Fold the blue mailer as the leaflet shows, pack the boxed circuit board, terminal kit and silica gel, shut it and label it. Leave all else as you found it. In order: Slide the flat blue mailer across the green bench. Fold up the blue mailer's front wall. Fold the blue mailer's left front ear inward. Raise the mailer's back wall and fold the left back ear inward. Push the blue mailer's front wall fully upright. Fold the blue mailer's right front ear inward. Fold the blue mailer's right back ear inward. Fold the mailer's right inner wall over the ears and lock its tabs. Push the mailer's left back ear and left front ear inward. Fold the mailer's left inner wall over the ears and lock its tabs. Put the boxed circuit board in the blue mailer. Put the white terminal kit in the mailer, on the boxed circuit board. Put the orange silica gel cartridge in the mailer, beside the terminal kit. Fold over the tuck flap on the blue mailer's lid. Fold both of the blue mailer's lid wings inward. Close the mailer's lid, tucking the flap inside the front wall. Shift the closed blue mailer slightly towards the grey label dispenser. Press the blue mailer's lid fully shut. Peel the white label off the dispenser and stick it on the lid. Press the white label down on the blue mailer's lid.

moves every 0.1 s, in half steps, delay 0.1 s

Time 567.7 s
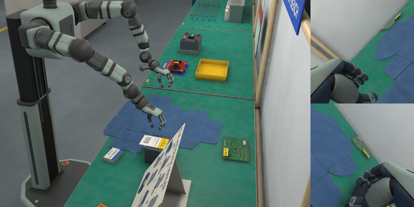C528 R512717590520598491593478471025t513519604i517556605m504557605r490557602e432625581 L524716696525595481410531531025t513481604i517444605m504443605r490443602e466614713

R565518507497516470500t500504500i500494500m500495500r500495500 L555524486518484486500t500496500i500506500m500505500r500505500
R522502506t500504500i500494500m500495500r500495500 L519506498507492495500t500495500i500506500m500505500r500505500
Rt500505500i500494500m500495500r500495500 Lt500495500i500506500m500505500r500505500
Rt500505500i500494500m500495500r500495500 Lt500495500i500506500m500505500r500505500
Rt500505500i500494500m500495500r500495500 L498496499t500495500i500506500m500505500r500505500
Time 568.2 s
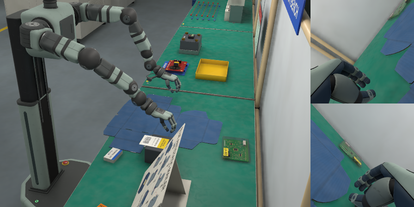C528 R521719591532594488587466465011t513526605i517547606m504550605r490549602e434633588 L531719695533594490410534527010t513475605i517453606m504451605r490450602e465619711

Rt500505500i500494500m500495500r500495500 Lt499495500i500506500m500505500r500505500
R500500500t500505500m500495500r500495500 Lt499495500m500505500r500505500
Rt500505500m500495500r500496500 Lt500495500m500505500r500504500
Rt500505500 L497496501t500495500r500503500
Rt500506500 Lt500494500
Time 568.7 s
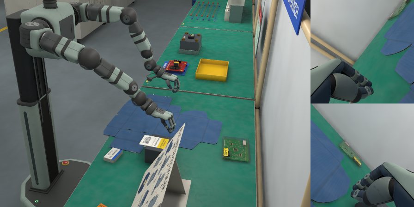C528 R521719591532594488587466465000t513531605i517541605m504542606r490543602e434633588 L532719694533594490410534527000t512469605i517459605m504458606r490457602e465619711

Rt500506498i500498499m500498499 Lt501494498i500501499m500502499
Rt500505498i500499499m500499499 Lt501495498m500501499
Li500501500
Rt501506499i500499500 Lt501494498i500501499
hold
R496512498 L499512497
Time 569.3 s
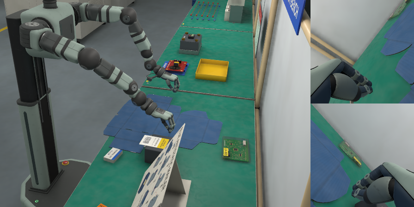C528 R521719591532594488587466465000t512534605i518541605m504541605r490542602e434633588 L532719694533594490410534527000t512467604i518460605m504459605r490458602e465619711

R498534495t501504498 L502534492
R499548493t500503499i500498499 L504548487
R500550491 L504548487t501495499
R498540495498498499500t501505499 L502538492
R496526498t501504499 L499526497t501495498i501500500
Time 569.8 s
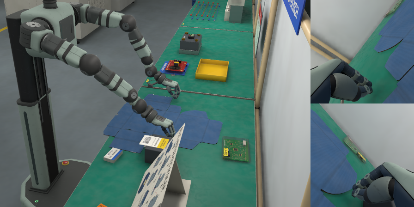C528 R521731589531594487587466465000t512533605i518540605m504541605r490542602e434643594 L533730691532594490410534527000t512467605i518460605m504459605r490458602e464631710

R495516502 L497518501t501495498
R496516500t500503498i500501500 L497516501t501496498
R497510501 L497512501t501496499
R497504501t501504498i499500500 Lt502488496i499505498m500503499
Rt501505499i500499500 Lt504476488i498512494m500507496
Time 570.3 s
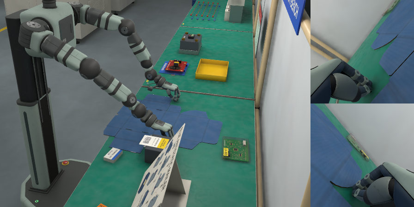C528 R521734589532594487587466465000t512533604i518540605m504541605r490542602e433648597 L533733691533594490410535527000t512465604i519460605m504459605r490458602e464635711

R500500500t501505499 Lt505468480i497517490m501510494
Lt505471481i498517490
Lt506477486i500515492m502507496
R496500500m500499500 Lt506475484i499515492m502508496
R497504501 Lt506475484i499515491
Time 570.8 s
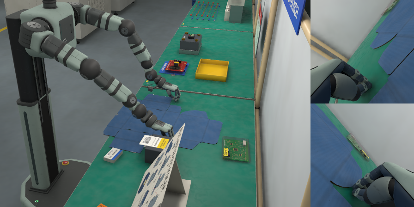C528 R521735589532594487587466465000t512534604i518541605m504541605r490542602e433648597 L533734692533594490410534527000t511459601i517462604m504459604r490458602e464635711

R497506501t501506498 Lt506474484i499516491
Rt503519492i499490495m500495497 Lm500510495
Rt505530483i498483491m501491495
Rt504525486i497486493m501493496 Lt505475484i499515492m500509495
Rt503518489i497489494 Lt504482489i500510495m499506497
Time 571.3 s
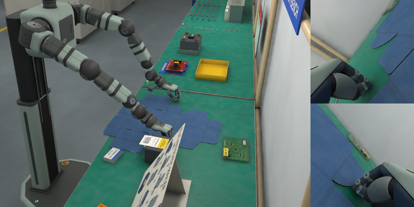C528 R521736589532594487587466465000t511544601i518539604m502540604r490542602e433649598 L533734692533594490410534527000t511459602i517462604m504459604r490458602e464635711

Rt502508495i500493497m501497498 Lt502490494i501506498m499504499
R497500501t500499499i501498499m500498499 Lt501498498i503501500m499501501
R497504501t499493502i501502501m499500501 Lt501504500i503497501m500499501
R497508501m500501501
Rt498495501i500502501 Lm500498501
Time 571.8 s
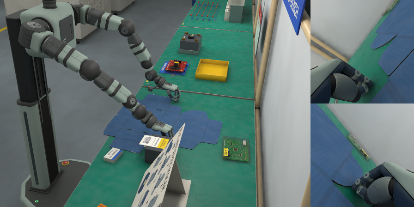C528 R521736589532594487587465465000t512541601i520540605m503539604r490542602e433650598 L533733691533594490410534527000t511462601i519461604m502459605r490458602e463635711

R495508502t498495501
Li501497501m500499501
Rt498495501i501501500 Lt500501500
R495506502i501502501 L497502501
R493498501 L495498502
R491494500t497495501 L489496504
R488492501 L485496504
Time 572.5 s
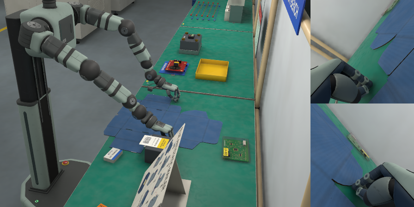C528 R521736589532594487587466465000t512541600i520540605m503540604r490542602e433649597 L532733691533594490410534527000t510463601i519460605m502458606r490458602e464634711

R486492502i501502501 L482496505
R482494505t497495501 L480498506
R477500507 L477498507m501502500
R473500509i501502501 L472500509
R468500511t496495501 L461502512500498500500m500502499
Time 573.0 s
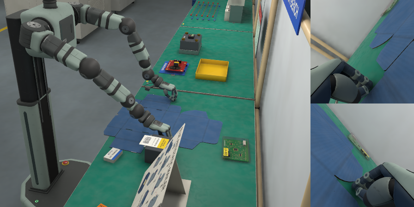C528 R517735590532594487587466466000t512540599i521542606m503539604r490542602e433645593 L528733693533594490410534527000t510463601i519460605m502457606r490458602e464632710

R456502517500498500500 L444504520t502493498i499504498m500504497
R447504523500496500500i500497499m500500501r500496500 L430504526500496500500t502491498i498509497m501506497r500504500
R441504525500494500500t496496501i500497499 L424502528500494500500t502497500i499505498m501505498
R441504527 L424502528t502499501i498503499m501504499
R441504527501496503500t498501501i498496499 L425502526501496503500m501504498
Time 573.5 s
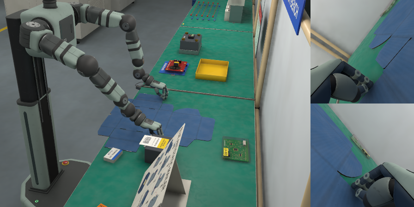C528 R505735595533594488588465468000t512538600i522540605m503540605r490539603e432639587 L512733699534594491409535524000t511461601i520462604m502458606r490461602e465628711

R446504525501494503500m500498499 L431502525501496503500t502498500m501504498
R457504520t499502501i497496498 L447504519500496500500i498504498
R472504513 L464504514i498505498
R483504507t500501501i497495498 L480502508t503498500
R492504503t500501501
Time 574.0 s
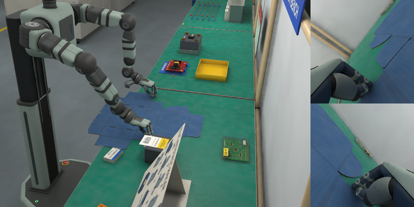C528 R495735600533594489589465470000t512539601i520540605m503541605r490538602e431636584 L499733704534594492409535521000t510460602i518462604m502458606r490462602e465628710

Li499501499m501503497r500496500
Lm501503498
R496500500 L495496502t503500501i499500500m501502499r500495500
R493484501t501501501i497493498 L492478503499498502500t502515505i501486504m500490502r499486503
R487472509504498502500 L484460501491492505500t501536504i501464503m499469502r499467504
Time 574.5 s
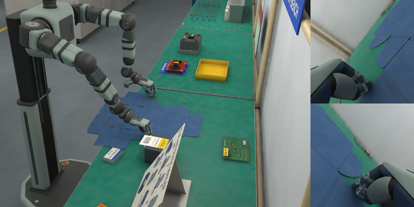C528 R495734600532594489589466471000t512540602i520541605m503541606r490538602e431635584 L499733704533594492408534521000t510461603i518460605m503456607r490457602e465626710

R477468529519490502500i498497499m501499499r500504500 L461460497470474517500t502545501i503456500m499460500r499458500
R468478549532484507500t502500501i498499500 L443472495450456530500t501536497i499468498m501470498r501468497
R461484563542480509500 L438478495440448533500i498480496m501483497
R458490573547476509500t502501500i499497499 L440482496439448535500i498491497m501491497r501493498
R458492573548476510500 L441484494439448535500
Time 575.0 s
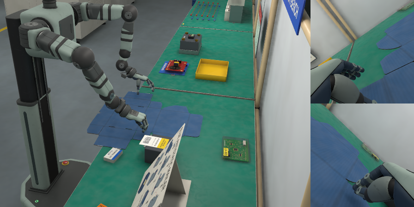C528 R487729612527595517594478474000t511539603i518542605m503542606r490542602e430628579 L486724702520592466403514480080t512508604i518414605m503414606r489413603e466617727

R458492573550476511500e486516482 L439484493439450535500
R457492572550476511500t501496500i500499499m500499499e485524484 L439484493439450535500m500499500
R457494572548476510500e485530489 L437486492441450536500
R456496574548476510500t501497500e488538497 L433490492441450536500
R462498566543478507500t501499500i500499500e493542505 L429494491440452538500
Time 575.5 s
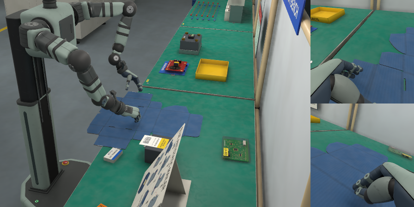C528 R476727634510578561599496489000t511538602i518541605m503542606r490542602e426634575 L470719699517568429426461445080t512510603i517414605m503410605r490410603e462619748

R477506540527486504500t501499500i501500500 L424500488439454540500
R490516515512494503500m499500500 L415504484439458544500
R496522503 L401506479442462548500
R498522499i500501500 L392504475443468550500
R498518499t500498500 L387502473448474553500
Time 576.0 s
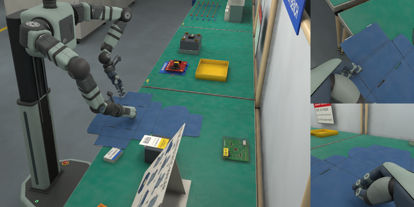C528 R472730642502567574600500497000t511538602i519540605m502542606r490542602e426641578 L449718694530532410475412460080t512510603i517414605m503410605r490410602e453635762

R498514499 L395512465456476546500e476574500
R498516499 L427542448470472526500e474614461
R496518500i501502501 L462560440483470507500
R492518498 L482542458
Rm501500500 L493514486500494500500
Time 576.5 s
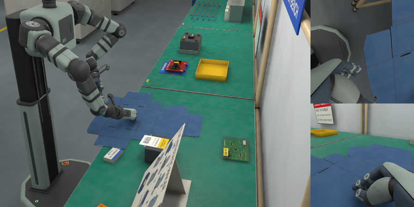C528 R473731642503566575600499497000t510537601i519541605m502542606r491538600e426643579 L430726682546514412507401488080t512510603i517414605m503410605r490410602e446659755

hold
L497500501
hold
R490520497i499499500m500499499
R490522497
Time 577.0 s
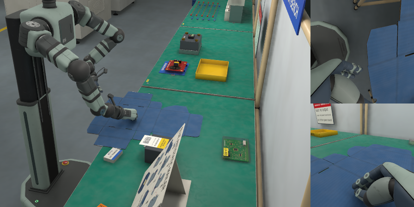C528 R473732642503566575600499497000t511537601i519542605m503542606r491537599e426643579 L430727681547514413507401488080t512510603i517414605m503410605r490410602e445660755

R488522497
R488524497
Rt500500501
hold
hold
hold
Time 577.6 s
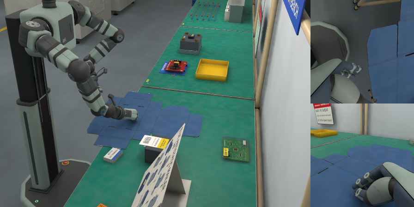C528 R474732642503566575600499497000t511537602i519542606m503542605r491536598e426644579 L430727682547514413507401488080t512510603i517414605m503410605r490410602e446660755

L516498470500494500500
L532498442500488500500
R487524496 L536490433502486501500
L532480442504490502500
L527462457507494503500
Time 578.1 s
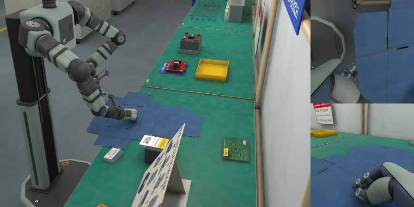C528 R474732642503566575600499497000t511538602i519542606m503542605r491536598e426644579 L436725670553516417509401487080t512510603i517412605m503410605r490410602e449660746

L524446469510498507500i501498499
L525446476510500507500e552420480
L526456483510500507500e551408471
R485526495i500498499 L525462485508500506500e546404464
L527466486509500504500e538406458
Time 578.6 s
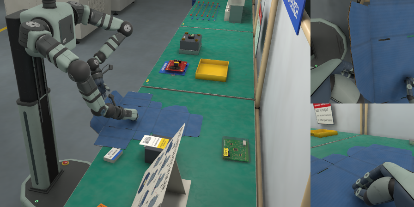C528 R474732642503566575600499497000t511538602i519542605m503542605r491535598e426644579 L442714665552526419515404478080t512510603i517410604m503410605r490410602e461641739

L533470487511500505500i501500500e531408448
Ri499499500 L539472488510500507500e523408442
L551478487512498508500i502503502e516414443
L561486485514498507500i502505502e508430455
L565494484513498506500i503507503e504454478
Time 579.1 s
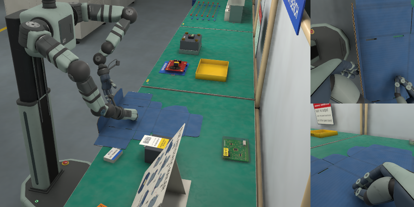C528 R474732642503566575600499497000t511537602i519542606m503542605r491536598e426644579 L452709662550538422522408468080t512510603i516405601m503410605r490410602e466620726

L567506485509498504500i503509504
L565520489506500501500i504510504
L555530491i504510504
L508510502
R487526496 L461482508496500494500
